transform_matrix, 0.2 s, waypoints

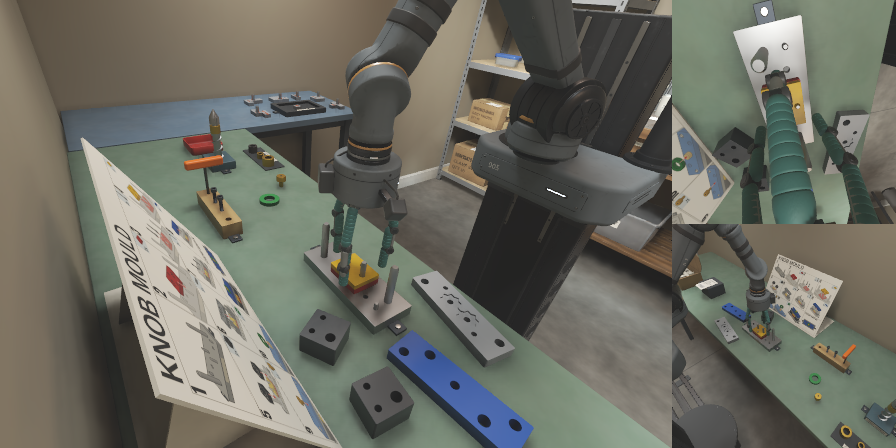R 506 -35 876, 0 0 -100, -86 -51 0, 86. Base. Camera 833 315 1266, -52 -66 -55, -81 58 7
matrix: 0.512 -0.859 -0.003 0.506 -0.859 -0.512 0.002 -0.035 -0.004 0.002 -1.000 0.876; gripper: 0.086
base: 0.000 0.000 0.000

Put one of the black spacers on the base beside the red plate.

matrix: 0.595 -0.804 -0.003 0.507 -0.804 -0.595 0.002 -0.016 -0.003 0.001 -1.000 0.909
